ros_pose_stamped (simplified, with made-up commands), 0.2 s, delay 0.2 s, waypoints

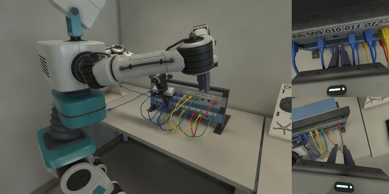R 533 -343 280, 26 -5 -97, -17 -99 0, 23. L 575 -75 79, 47 13 -87, 26 -97 0, 13. Base. Camera -151 -754 530, 58 73 -36, 78 -62 0
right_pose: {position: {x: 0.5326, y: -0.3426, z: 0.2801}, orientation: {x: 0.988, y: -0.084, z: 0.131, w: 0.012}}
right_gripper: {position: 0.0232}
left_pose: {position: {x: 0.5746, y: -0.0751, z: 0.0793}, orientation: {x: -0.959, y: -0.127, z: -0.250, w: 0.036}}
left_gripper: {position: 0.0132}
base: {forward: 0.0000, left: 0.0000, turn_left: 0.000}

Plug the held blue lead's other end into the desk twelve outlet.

right_pose: {position: {x: 0.5339, y: -0.3418, z: 0.2790}, orientation: {x: 0.988, y: -0.085, z: 0.130, w: 0.012}}
left_pose: {position: {x: 0.5898, y: -0.0719, z: 0.0793}, orientation: {x: -0.957, y: -0.126, z: -0.258, w: 0.034}}
left_gripper: {position: 0.0001}
base: {forward: 0.0005, left: 0.0001, turn_left: 0.001}
